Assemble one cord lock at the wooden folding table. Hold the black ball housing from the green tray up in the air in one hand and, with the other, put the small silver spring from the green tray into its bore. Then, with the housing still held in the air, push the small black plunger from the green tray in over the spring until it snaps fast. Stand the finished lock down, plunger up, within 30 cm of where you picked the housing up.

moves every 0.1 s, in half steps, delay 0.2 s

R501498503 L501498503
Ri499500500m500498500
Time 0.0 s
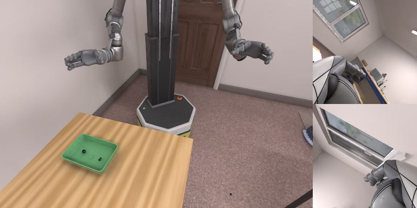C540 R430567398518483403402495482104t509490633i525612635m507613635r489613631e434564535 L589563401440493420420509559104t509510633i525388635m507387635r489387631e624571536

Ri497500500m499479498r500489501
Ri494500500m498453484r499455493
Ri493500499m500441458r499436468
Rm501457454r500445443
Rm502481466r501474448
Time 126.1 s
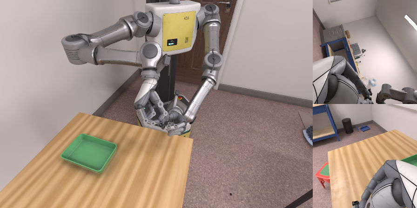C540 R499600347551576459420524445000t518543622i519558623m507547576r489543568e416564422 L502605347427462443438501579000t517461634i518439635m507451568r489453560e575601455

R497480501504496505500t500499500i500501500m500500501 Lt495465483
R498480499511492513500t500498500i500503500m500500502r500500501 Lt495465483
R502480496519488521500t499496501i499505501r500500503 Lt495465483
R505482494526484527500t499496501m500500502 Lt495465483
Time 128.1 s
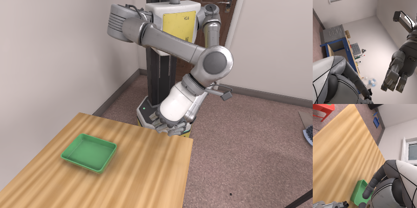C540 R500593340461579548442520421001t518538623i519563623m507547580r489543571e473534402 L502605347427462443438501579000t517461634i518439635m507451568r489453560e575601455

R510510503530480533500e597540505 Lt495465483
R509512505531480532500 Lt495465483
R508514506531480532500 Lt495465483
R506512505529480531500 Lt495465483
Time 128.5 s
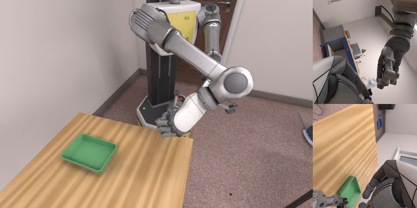C540 R501593340437554556449525418001t518538623i519563623m507547580r489543571e494537402 L502605348427462443438501579000t517461634i518439635m507451568r489453560e575600455

R505510507521484524500 Lt495465483
R504508509512490515500 Lt495465483
R503506508507496508500 Lt495465483
R502504505 Lt495465483
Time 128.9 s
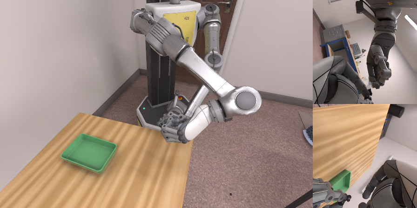C540 R502595340421527555454531417001t518538623i519563623m507547580r489543571e504548403 L502605347427462443438501579000t517461634i518439635m507451568r489453560e575601455

Lt495465483
Lt495465483
Lt495465483
Lt495465483
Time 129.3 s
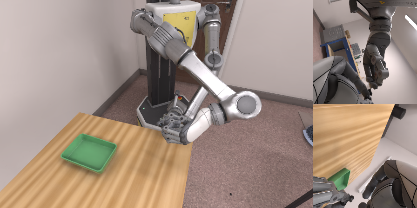C540 R502596340419523554454533417001t518538623i519563623m507547580r489543571e506550404 L502605347427462443438501579000t517461634i518439635m507451568r489453560e575601455

Lt495465483
Lt495465483
Lt495465483
R498498508 Lt495465483
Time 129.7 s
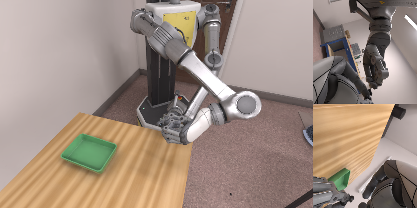C540 R502596340419523554454532417001t518538623i519563623m507547580r489543571e506550404 L502605347427462443438501579000t517461634i518439635m507451568r489453560e575601455

Lt495465483
Lt495465483
Lt495465483
Lt495465483
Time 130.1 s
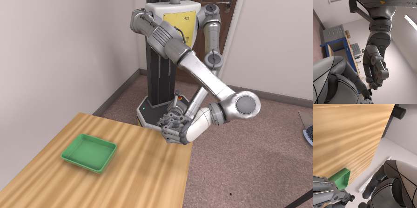C540 R502597341419523554454532417001t518538623i519563623m507547580r489543571e506550404 L502605347427462443438501579000t517461634i518439635m507451568r489453560e575601455

Lt495465483
R499500506501500498500 Lt495465483
R501502507502500496500 Lt495465483
R501506507504500493500 Lt495465483
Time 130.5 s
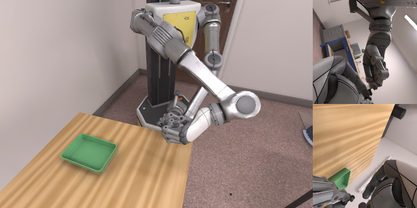C540 R502597341419523554454533417001t518538623i519563623m507547580r489543571e505550404 L502605347427462443438501579000t517461634i518439635m507451568r489453560e575601455

R501508507506500492500 Lt495465483
R500510509506500492500 Lt495465483
R502510510504502493500 Lt495465483
R503506508 Lt495465483
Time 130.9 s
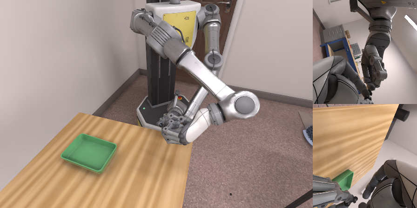C540 R503598341420525555456537418001t518538623i519563623m507547580r489543571e505550403 L502605347427462443438501579000t517461634i518439635m507451568r489453560e575601455

R503504506501500498500 Lt495465483
R503504506 Lt495465483
R501504507 Lt495465483
Lt495465483
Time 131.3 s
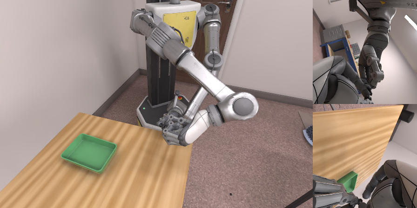C540 R503601342421526556456540420001t518538623i519563623m507547580r489543571e504550403 L502605347427462443438501579000t517461634i518439635m507451568r489453560e575601455

R500498504 Lt495465483
R502498505 Lt495465483
Lt495465483
Lt495465483
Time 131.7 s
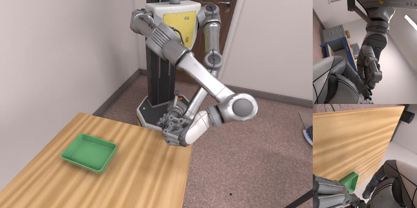C540 R503602342421526556457541420001t518538623i519563623m507547580r489543571e504551403 L502605347427462443438501579000t517461634i518439635m507451568r489453560e575601455

Lt495465483
Lt495465483
Lt495465483
Rt500503500i500498500 Lt495465483
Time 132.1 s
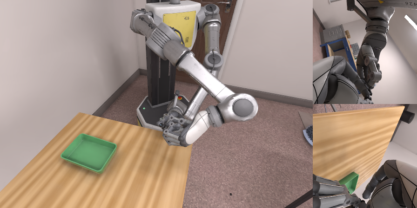C540 R503602342421526556457541420001t518538623i519563623m507547580r489543571e504551403 L502605347427462443438501579000t517461634i518439635m507451568r489453560e575601455

Rt501505500i501496501 Lt495465483
Rt501505500 Lt495465483
Rt501506500i501495500 Lt495465483
Rt500502499i500498499 Lt495465483
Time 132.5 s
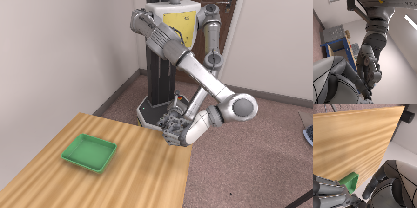C540 R503602342421526556457541420000t518540623i519562624m507547580r489543571e504551403 L502605347427462443438501579000t517461634i518439635m507451568r489453560e575601455

Rt500502499i500498499m500500499r500500499 Lt495465483
Lt495465483
Rm500500498r500500498 Lt495465483
Lt495465483
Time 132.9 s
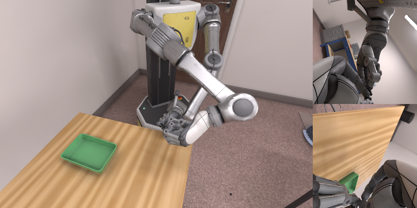C540 R504602342421526556457541420000t518543623i519560624m507547580r489543571e504551403 L502605347427462443438501579000t517461634i518439635m507451568r489453560e575601455

Lt495465483
Lt495465483
R498496504 Lt495465483
R498494504 Lt495465483
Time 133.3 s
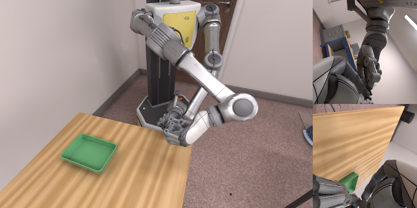C540 R504602342421526556457541420000t518543623i519560625m507547578r489543569e504551403 L502605347427462443438501579000t517461634i518439635m507451568r489453560e575601455

R498492504 Lt495465483
R498490504 Lt495465483
R498488504 Lt495465483
R497486505 Lt495465483
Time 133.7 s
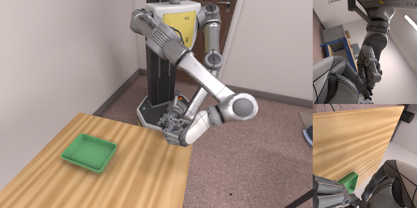C540 R503601342421526556457541420000t518543623i519560625m507547578r489543569e504551403 L502605347427462443438501579000t517461634i518439635m507451568r489453560e575601455

R497486505 Lt495465483
R496486503 Lt495465483
R496486503 Lt495465483
R498488504 Lt495465483
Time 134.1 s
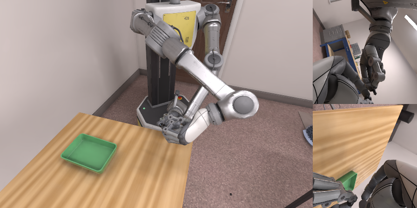C540 R503599342421526556457540420000t518543623i519560625m507547578r489543569e503549403 L502605347427462443438501579000t517461634i518439635m507451568r489453560e575601455

Lt495465483
R500496504 Lt495465483
Lt495465483
Lt495465483
